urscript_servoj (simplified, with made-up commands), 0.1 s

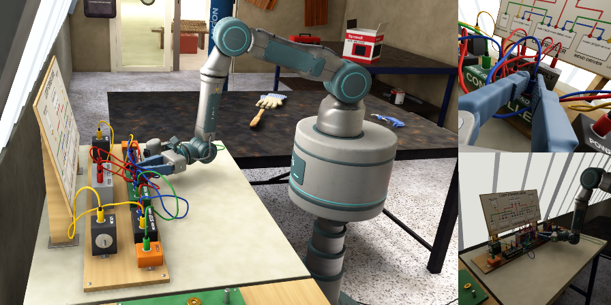R joints -2 66 108 150 82 2, 705 143 68, 85 52 -6, 52 -85 1, 11. Torso joints 250. Base. Camera 630 1396 655, -15 -91 -38, -99 13 7
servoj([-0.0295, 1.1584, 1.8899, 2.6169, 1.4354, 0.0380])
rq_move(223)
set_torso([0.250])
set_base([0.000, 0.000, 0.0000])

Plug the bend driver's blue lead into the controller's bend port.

servoj([-0.0300, 1.1519, 1.8962, 2.6209, 1.4334, 0.0344])
rq_move(255)
set_base([0.000, 0.000, -0.0003])
